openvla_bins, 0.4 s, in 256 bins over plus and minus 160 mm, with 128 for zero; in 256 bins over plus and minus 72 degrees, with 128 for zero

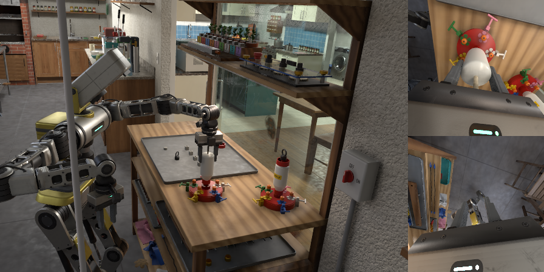R -325 287 1181, -5 94 35, -62 24 -74, 37. L 15 100 1531, -6 94 35, 95 -6 30, 56. Base. Camera 796, 5 -94 -35

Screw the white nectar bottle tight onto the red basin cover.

128 128 128 128 128 128 85 128 130 129 127 148 135 117 128 128 128
